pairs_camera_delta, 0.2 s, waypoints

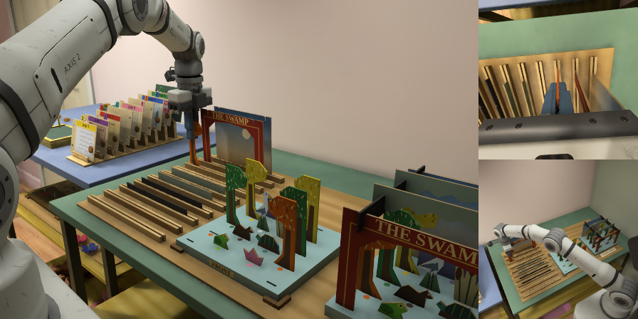R -124 -66 1081, 1 94 34, 68 -26 68, 3. Base. Camera 411, -1 -94 -34

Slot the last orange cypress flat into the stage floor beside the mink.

position x=+0 y=-24 z=-17 rotation rx=+0.1 ry=+0.0 rz=+0.0 grip=-3
